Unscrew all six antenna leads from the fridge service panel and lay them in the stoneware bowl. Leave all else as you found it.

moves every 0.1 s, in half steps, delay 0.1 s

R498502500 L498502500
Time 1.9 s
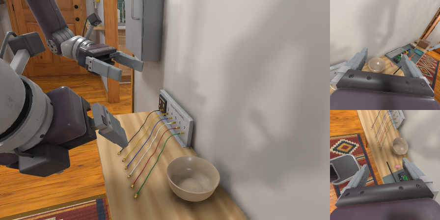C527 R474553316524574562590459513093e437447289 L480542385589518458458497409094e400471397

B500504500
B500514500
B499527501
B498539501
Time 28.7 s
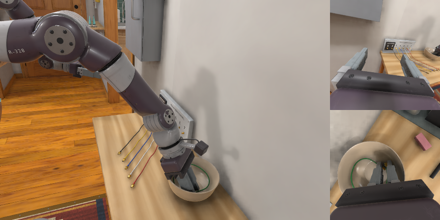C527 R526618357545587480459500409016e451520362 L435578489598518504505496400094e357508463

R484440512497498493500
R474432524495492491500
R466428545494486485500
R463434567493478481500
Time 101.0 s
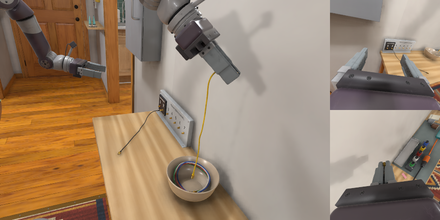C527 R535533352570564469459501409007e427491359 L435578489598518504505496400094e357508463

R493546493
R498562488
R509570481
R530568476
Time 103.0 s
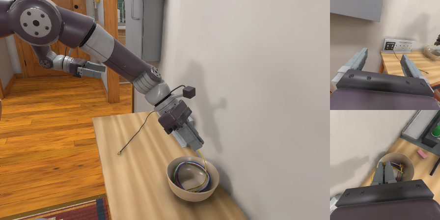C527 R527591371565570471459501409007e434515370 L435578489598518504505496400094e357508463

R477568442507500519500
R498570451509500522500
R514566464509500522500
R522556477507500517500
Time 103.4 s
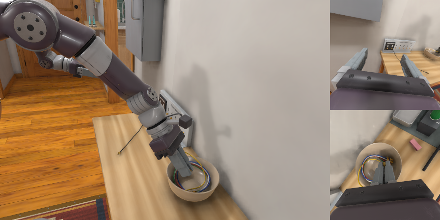C527 R522606361555580476459501409007e438517364 L435578489598518504505496400094e357508463

R520540487506500513510
R511520496503500507509
R502506498
hold
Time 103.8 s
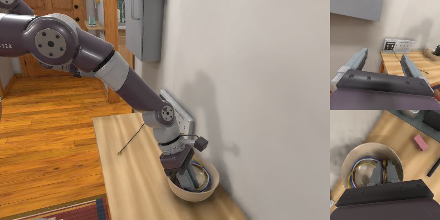C527 R526615357545587479458500409017e446522362 L435578489598518504505496400094e357508463

hold
hold
hold
hold
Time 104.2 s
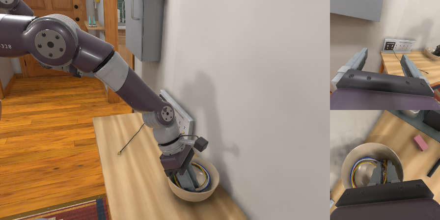C527 R526615357546587479459500409016e446522362 L435578489598518504505496400094e357508463

hold
R496480499
R491458503500500498500
R482442513497496491500
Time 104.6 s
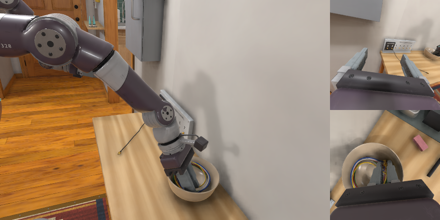C527 R526613357546586479459500409016e446521362 L435578489598518504505496400094e357508463

R473438528496492487500
R464440549494484485500
R459446568493480483500
R458456584495478483500
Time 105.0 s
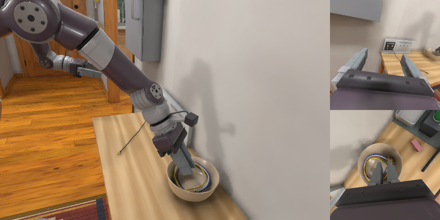C527 R521600363555582481465501406016e437511364 L435578489598518504505496400094e357508463

R459466593496480485500
R464476598498480488500
R469484602500480490500
R473494605500482490500
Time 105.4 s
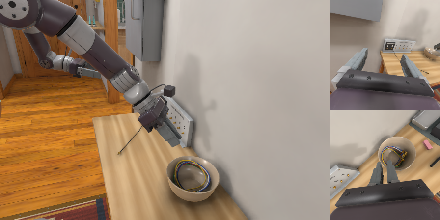C527 R513592383567574487480501402016e425508370 L435578489598518504505496400094e357508463

R477500608500482490500
R479506606499482492500
R481510606499482492500
R481514606499482492500
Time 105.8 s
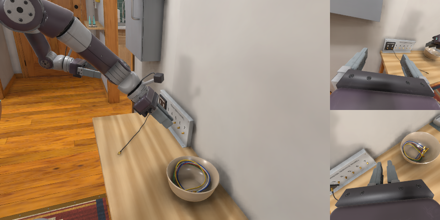C527 R509591406573569495493500400016e421511379 L435578489598518504505496400094e357508463

R481516606501482494500
R479516606503482496500
R477516606503480496500
R475514605503480496500
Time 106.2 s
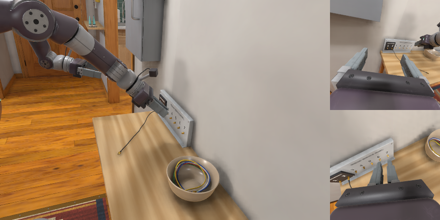C527 R506594430576565504506500400016e420517390 L435578489598518504505496400094e357508463

R473514605502478498500
R471518605502474498500
R473524603504470501500
R482536584506474501500
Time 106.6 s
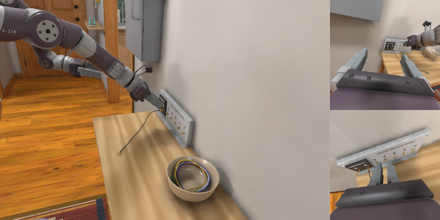C527 R502597453575564517522500402016e420524400 L435578489598518504505496400094e357508463

R494548564508482501500
R506556539512490504500
R511554520515496504500
R511542510515498504500
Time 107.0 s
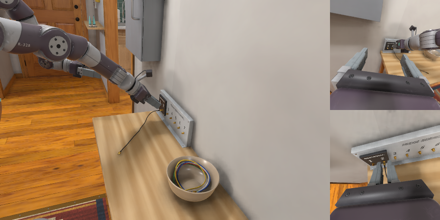C527 R501607468571564530534506406016e422535405 L435579489598518504505496400094e357508463

R505530505512498504500
R502516500
R500506498
R501502496502500500500
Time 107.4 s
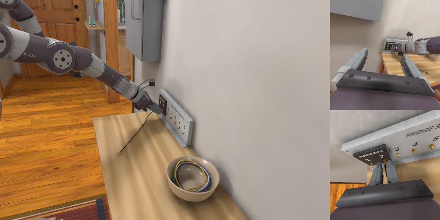C527 R502613470569564535535514407016e423542405 L435578489598518504505496400094e357508463

hold
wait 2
R498502498
hold
R500502498
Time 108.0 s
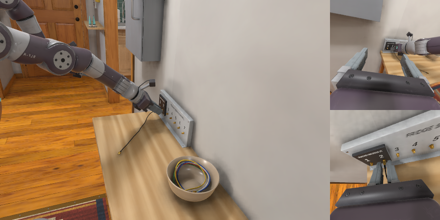C527 R502613470569563536535514407016e423542405 L435578489598518504505496400094e357508463

hold
hold
hold
R502508500508500503500
R504514503515500506484
